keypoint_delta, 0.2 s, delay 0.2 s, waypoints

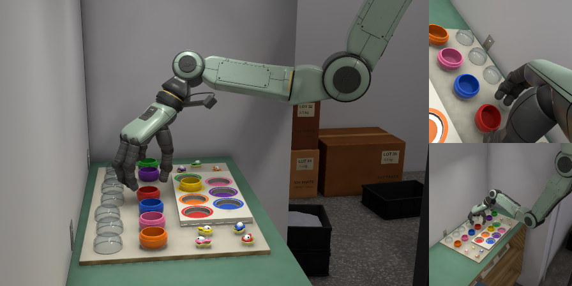R -145 402 1139, -1 100 0, -81 -1 -59, 59, tips 19 17 149, 31 95 150, 8 95 150, -13 48 80. Base. Camera 464, 0 27 96, 100 -1 0

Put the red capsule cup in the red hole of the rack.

R502522496503500503497500497t500499500i500500500m500500500r500500499 B500500500
